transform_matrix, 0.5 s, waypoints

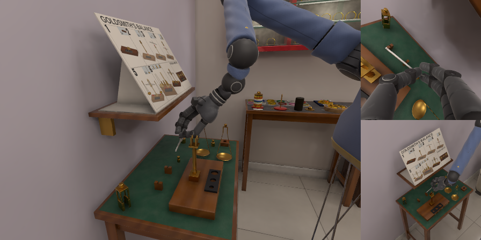R 733 -79 167, 68 -5 -73, 42 -79 45, 0, tips 0 -9 176, 15 6 176, -15 9 178. Base. Camera 616 604 462, 17 -93 -33, -99 -16 -4
matrix: 0.596 0.419 0.685 0.733 0.610 -0.791 -0.048 -0.079 0.522 0.446 -0.727 0.167; gripper: 0.000; thumb: 0.000 -0.009 0.176; index: 0.015 0.006 0.176; middle: -0.015 0.009 0.178
base: 0.000 0.000 0.000

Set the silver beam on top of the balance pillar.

matrix: 0.637 0.356 0.684 0.694 0.576 -0.809 -0.115 -0.027 0.513 0.467 -0.720 0.234; thumb: 0.000 -0.005 0.174; middle: -0.015 0.002 0.175
